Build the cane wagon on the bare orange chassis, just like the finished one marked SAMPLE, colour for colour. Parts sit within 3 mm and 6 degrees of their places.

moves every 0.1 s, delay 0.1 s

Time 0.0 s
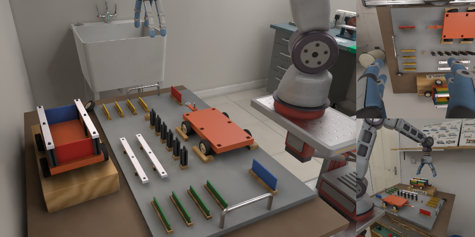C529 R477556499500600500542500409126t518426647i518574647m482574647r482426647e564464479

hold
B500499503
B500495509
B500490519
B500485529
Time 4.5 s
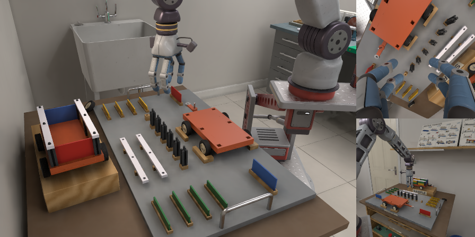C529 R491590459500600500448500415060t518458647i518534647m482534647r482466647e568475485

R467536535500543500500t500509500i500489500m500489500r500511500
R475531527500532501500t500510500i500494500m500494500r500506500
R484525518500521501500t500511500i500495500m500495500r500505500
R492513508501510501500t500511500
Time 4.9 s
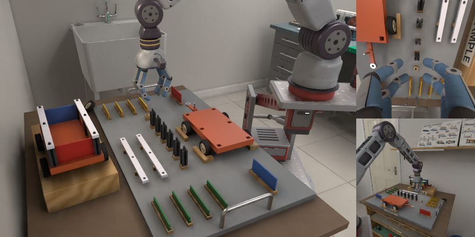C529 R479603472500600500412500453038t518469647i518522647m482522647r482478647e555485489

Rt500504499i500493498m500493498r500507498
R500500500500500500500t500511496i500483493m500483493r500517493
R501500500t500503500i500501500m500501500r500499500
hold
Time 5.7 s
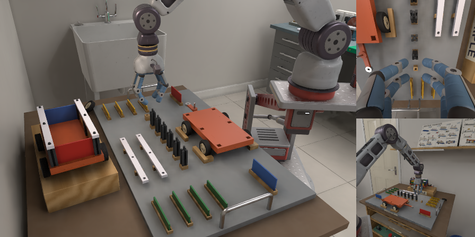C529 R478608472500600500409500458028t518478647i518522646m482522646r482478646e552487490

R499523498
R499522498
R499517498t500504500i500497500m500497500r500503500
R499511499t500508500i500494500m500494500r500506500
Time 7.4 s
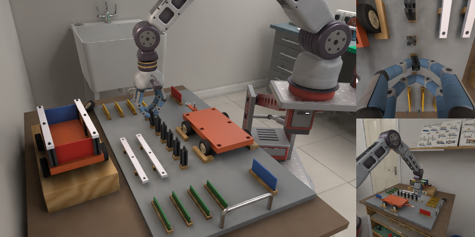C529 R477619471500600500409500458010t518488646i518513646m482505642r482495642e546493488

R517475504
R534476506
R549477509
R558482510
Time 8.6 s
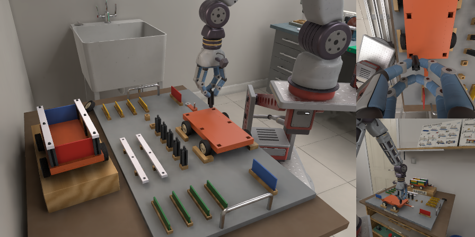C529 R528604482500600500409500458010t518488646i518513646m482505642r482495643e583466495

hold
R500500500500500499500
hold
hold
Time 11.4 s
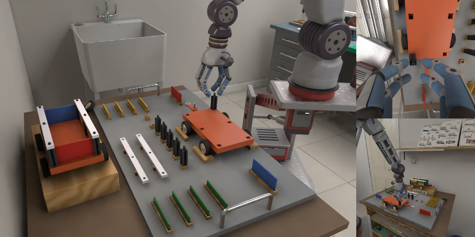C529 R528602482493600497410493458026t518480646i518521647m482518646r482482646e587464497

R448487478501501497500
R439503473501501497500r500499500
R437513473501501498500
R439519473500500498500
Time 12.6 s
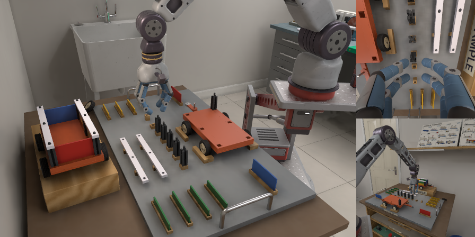C529 R482609461501600499409500459025t518480646i518520647m482520646r482480647e553488484

R501507501
R502515502
R502521503500499500500
R502520503t500501500i500498500m500499500r500502500
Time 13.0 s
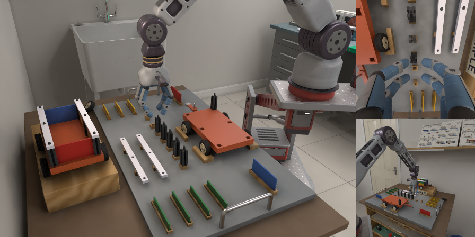C529 R483613461500600499409500459025t518480646i518520647m482520646r482480647e552489483

R501516502t500504500i500495500m500495500r500505500
R501510501t500504500i500495500
R500504500t500504500i500494500m500495500r500505500
Rt500504500i500495500m500495500r500505500
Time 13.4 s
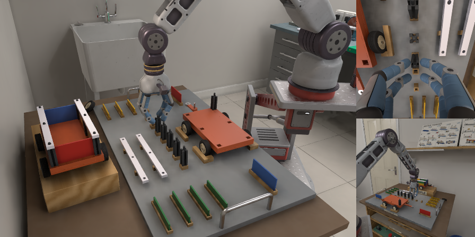C529 R483618462500600499409500458017t518483646i518516647m482517647r482484647e549491483

Rt500504500i500496500m500496500
Rt500504499i500492497m500493498r500507498
Rt500512495i500480491m500483492r500517492
R500495500t500519490i500470483m500474485r500526485
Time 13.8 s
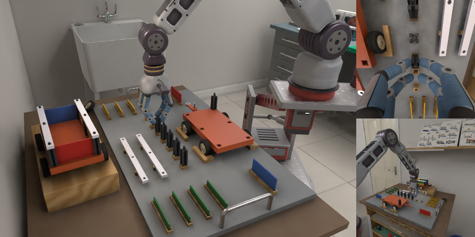C529 R483619462500600499409500458012t518486647i518514647m482511646r482490646e549492483

R501486501t500520490
R509476504t500521489i500470484m500479488r500521488
R523469510t500522489i500468482m500477487r500523487
R539468516t500523488i500467481m500476486r500524486
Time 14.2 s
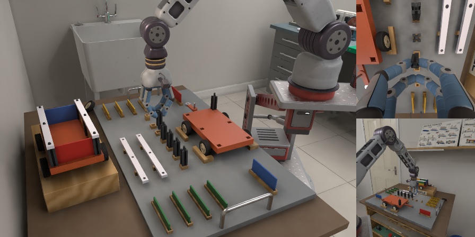C529 R485612463500600499409500458009t518487646i518512646m482505643r482495643e552488484

R549473521
R548485520500500499500t500524488i500466480m500475485r500525485
R537497516
R522504509t500523488i500467481m500476485
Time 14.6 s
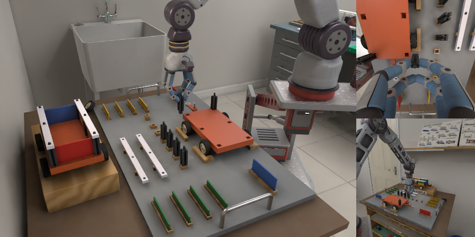C529 R503603471500600499409500458009t518487646i518512646m482505643r482495643e567475490

R510503504m500477486r500524486
Rt500522489i500468482m500477487r500523486
hold
Rt500521489i500469483m500478487r500522487
hold
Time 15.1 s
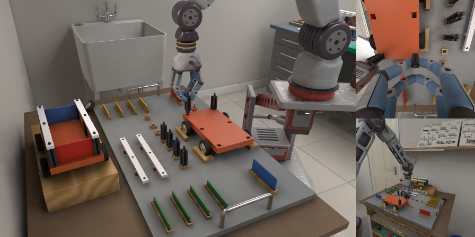C529 R507604473501600499409500458009t518487646i518512646m482505643r482495643e570473491

R500503500t500520490i500470484m500479488r500521488
R500505501
R500508501
R500508500
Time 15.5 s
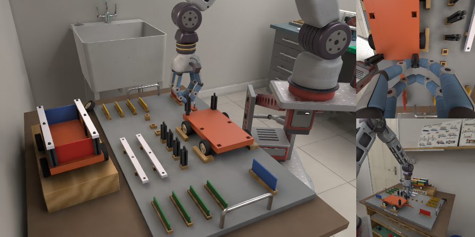C529 R507605473501600499409500458009t518487646i518512646m482505643r482495643e569474491

R500508500
R500506500
hold
hold
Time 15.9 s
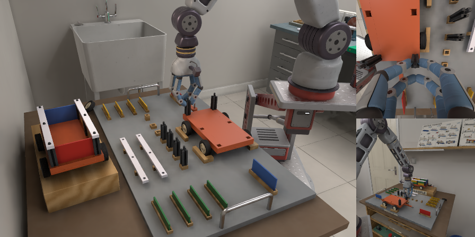C529 R507608473501600499409500458009t518487646i518512646m482505643r482495643e567475490

hold
R500501500t500515493i500477489m500484492r500516492
Rt500505498i500492497m500494498r500506498
Rt500499500i500500501m500501500r500499500
Ri500501500
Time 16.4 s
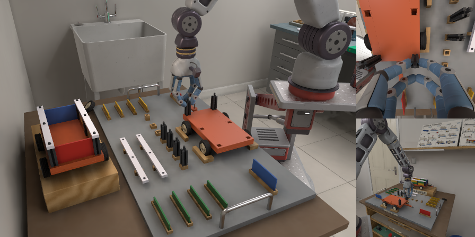C529 R507609473501600499409500458011t518486646i518513646m482506644r482494644e567475490

hold
R500501500t500500499i500501499m500500499r500500499
Rt500497500i500502500m500502500r500498500
Rt500493500i500507500m500508501r500491501
Rt500493500m500510502r500490502
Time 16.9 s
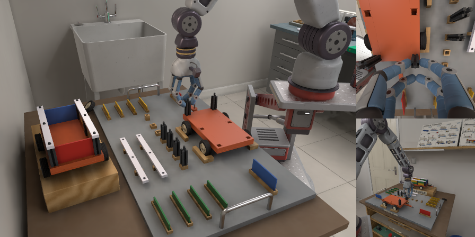C529 R507609473501600499409500458015t518484646i518515646m482508644r482493644e567475490

R500498500t500497500i500505500m500510502r500490502
R500491500i500501500m500507502
R499481499r500496501
R495471494
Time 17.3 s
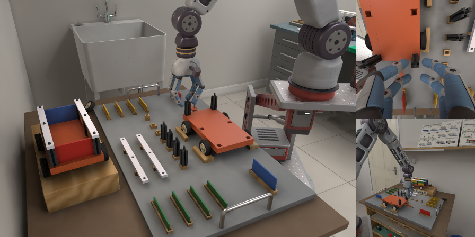C529 R507608473501600499409500458026t518479646i518521647m482518646r482482646e568475490

R489468488
R479480476m500501500
R470498467500500500500
R465518461
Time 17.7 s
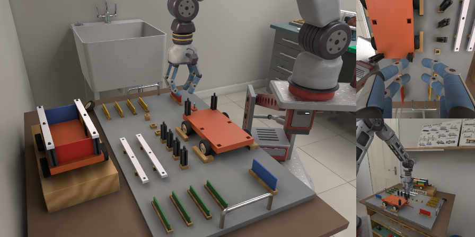C529 R503597468500600499409500458025t518479646i518520647m482520646r482480646e571473490

R467528463500500501500
R474530471
R483523481
R491513491
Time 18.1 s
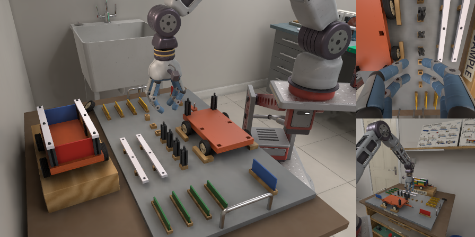C529 R491606454500600500409500458025t518479646i518520647m482520646r482480646e559484481

hold
hold
R500500500
hold
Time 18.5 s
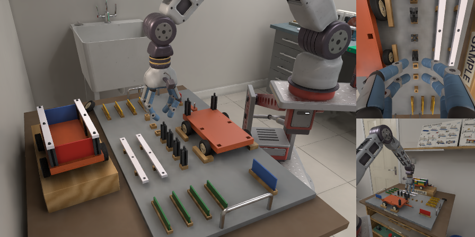C529 R488609451500600499409500458025t518479646i518520647m482520646r482480646e556486479

R500505500
R501512501
R501518501
R500520500
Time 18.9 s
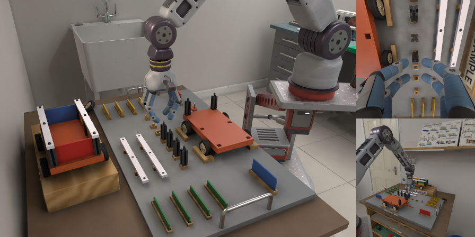C529 R488612451500600499409499458025t518479646i518520647m482520646r482480646e555487478

R500518500t500502500i500496500m500497500r500503500
R500512500t500506500i500495500m500495500r500504500
R500507500t500509500i500495500
Rt500504500i500495500m500495500r500504500
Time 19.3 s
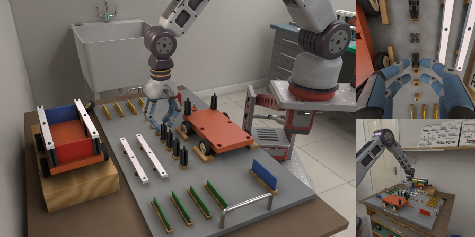C529 R488618451500600499409500458018t518483646i518517647m482518647r482483646e552490477

Rt500504500i500495500m500495500r500504500
Rt500499500i500499500r500504500
Rt500505498i500492497m500493497r500506498
R500498500t500515493i500479489m500481490r500519491
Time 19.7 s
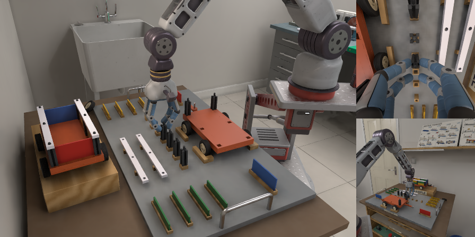C529 R488619451500600499409499458014t518485647i518515647m482512646r482487646e552491477

R501490500t500524488i500467481m500471482r500529483
R504481501t500525487i500466480m500474484r500527483
R518472503t500525487i500466480m500475485
R534469506
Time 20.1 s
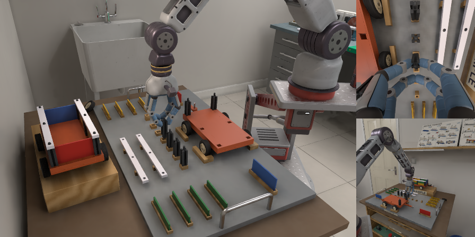C529 R489614451500600499409499458009t518488646i518513646m482504642r482495643e554489478

R551471508
R559478510m500476485
R565484510
R565489511
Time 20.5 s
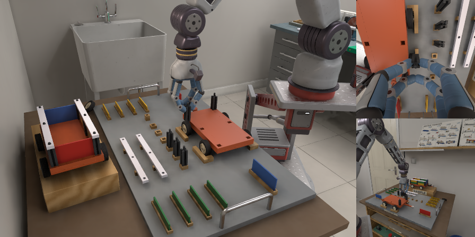C529 R510603455499600499409499458009t518488646i518513646m482504642r482494643e569475482

R565495511
R561500510
R548507507
R532511505
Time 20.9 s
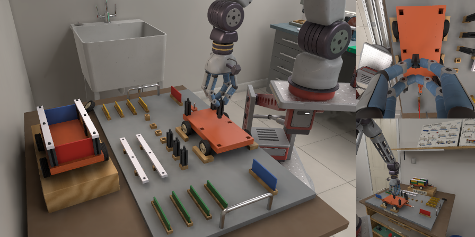C529 R535602460499600499409499458009t518488646i518513646m482504642r482494643e587466487

R515510503
hold
hold
hold
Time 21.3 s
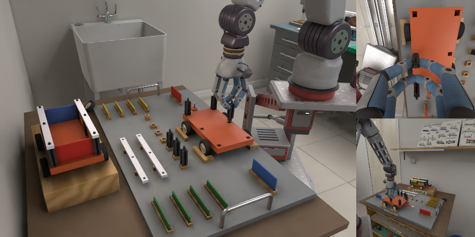C529 R541605461500600499409499458009t518488646i518513646m482504642r482494643e589465487

hold
R499502500500500499500
R499505500
R499507500
R500508500
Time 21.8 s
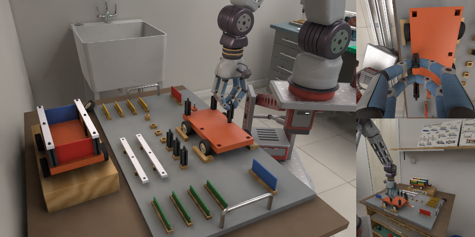C529 R540606461501600499409500458009t518488646i518513646m482504642r482494643e588465487

R500508500
R500506500
R500503500
hold
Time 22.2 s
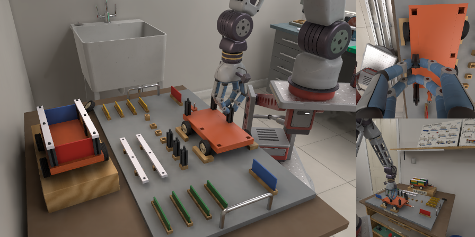C529 R540608461501600499409500458009t518488646i518513646m482504642r482494643e586467486

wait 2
R500501500t500513494i500481492m500487493r500513493
Rt500500501i500499500m500499500r500501500
R500501500t500499500i500501500m500501500r500499500
hold
Rt500500499m500500499r500500499
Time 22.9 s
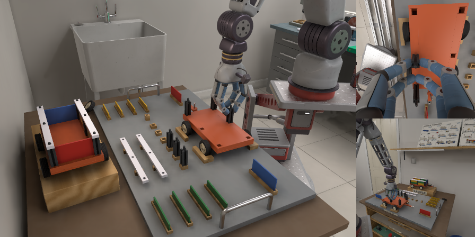C529 R540609461501600499409500458013t518486646i518515646m482506643r482492644e585467485

Rt500499500i500501500m500501500r500500499
Rt500495499i500504499m500505500r500496500
Rt500493500i500506500m500509502r500492502
R500496500m500511503r500490503
R500486500t500498501i500503501m500509503r500492503
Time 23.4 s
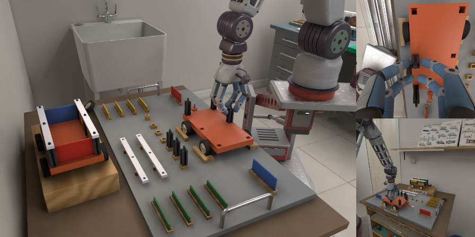C529 R540609461501600499409500458023t518481646i518519646m482512644r482487644e585467485

R496474499m500506502r500494502
R486462495
R472462488m500502501
R454475481
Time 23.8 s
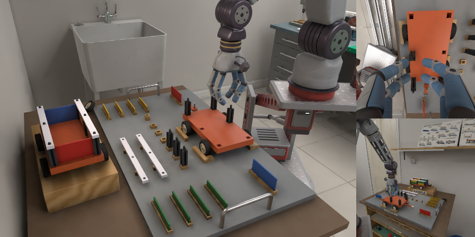C529 R537598460500600499409500458025t518480646i518521647m482519646r482480646e591464488

R442495476
R436512474500500500500
R438522474
R440529475
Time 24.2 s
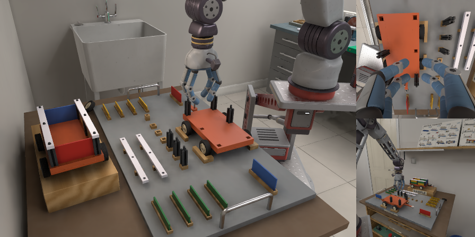C529 R514596450501600499409500458025t518480646i518521647m482520647r482480647e580469483

R447531477
R459528482
R474521489
R488511495500500502500
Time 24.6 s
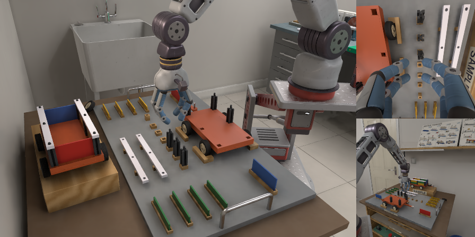C529 R495607441501600500409501458025t518480646i518521647m482520647r482480647e561484475

R496504498
hold
hold
R500507500
R500515500
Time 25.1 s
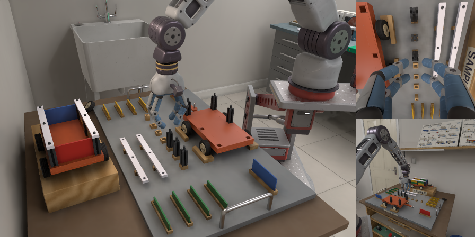C529 R493609440500600500409499458025t518480646i518521647m482520647r482480647e559486473

R500521500
R500520500t500501500i500498500m500498500r500502500
R500516500t500505500i500495500m500495500r500505500
R500509500i500495500m500495500
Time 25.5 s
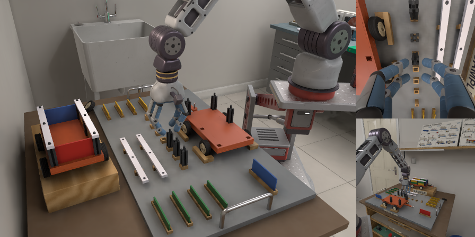C529 R493616440500600500409500458025t518480646i518521647m482520647r482480647e556489472

R500504500t500505500i500495500m500495500r500505500
Rt500505500i500495500m500495500r500505500
Rt500502499i500496499m500496499r500503499
Rt500511495i500483493m500483493r500516493
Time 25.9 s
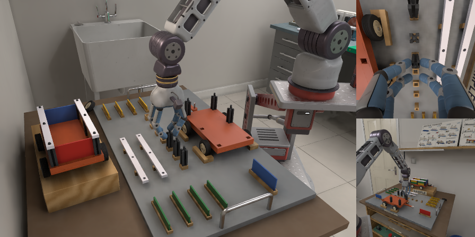C529 R493619440500600500409499458014t518486647i518516647m482514647r482486647e555491471

Rt500518491i500472485m500474486r500526486
R500495500t500521489i500469483m500473484r500527484
R501486500t500522489i500469483m500477486r500524486
R509476503t500523489i500469483m500476486
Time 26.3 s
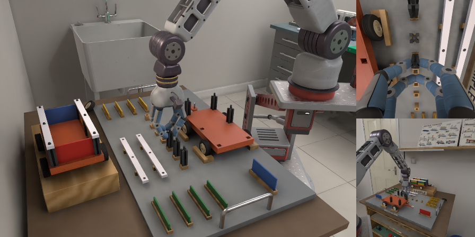C529 R493618440500600500409499458009t518487646i518513646m482505643r482495643e555490471

R524469509t500523488i500469482m500476485r500524486
R539468515
R550474519t500522489r500523486
R549485518
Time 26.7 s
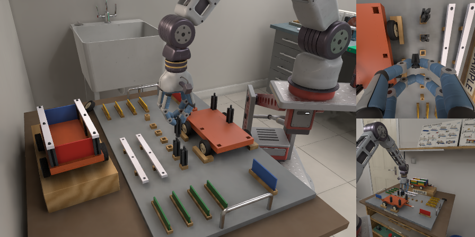C529 R502607444499600499409499458009t518488646i518513646m482505643r482495643e564481476

R538497515
R523504509t500522488i500468482r500524485
hold
hold
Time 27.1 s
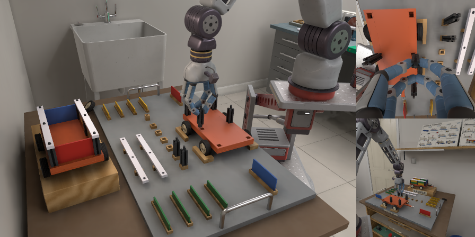C529 R517604450499600499409499458009t518488646i518513646m482505643r482495643e575473480

R500500500
hold
hold
R500502500
R500505500
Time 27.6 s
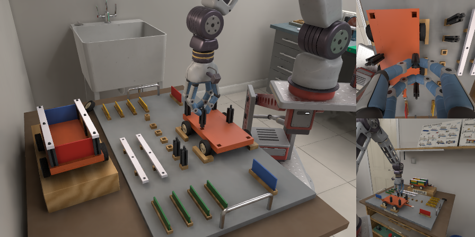C529 R518604450499600500409499458009t518488646i518513646m482505643r482495643e575473480

R500508500
R500508500
R500507500
R500506500
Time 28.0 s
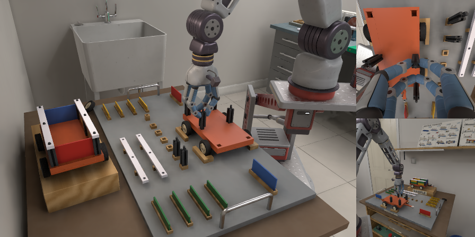C529 R518607450499600500409499458009t518488646i518513646m482505643r482495643e574474480

R500504500
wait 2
R500501500t500517492i500475488m500481490r500518490
Rt500506498i500491497m500493497r500507497
R500502500t500499500i500500501m500500501r500500501
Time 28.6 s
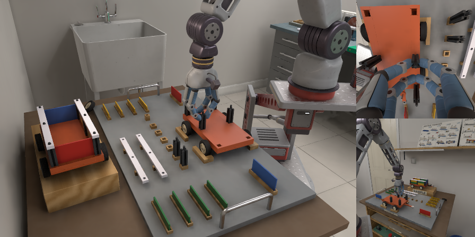C529 R518609450499600500409499458009t518488646i518513646m482505643r482495643e573474479

R500501500i500501500m500501500r500499500
Rt500499499
Ri500501499m500500499r500500499
Rt500498499i500502499m500502499r500498499
Rt500494501i500506500m500508501r500492501
Rt500493501i500506500m500510502r500490502
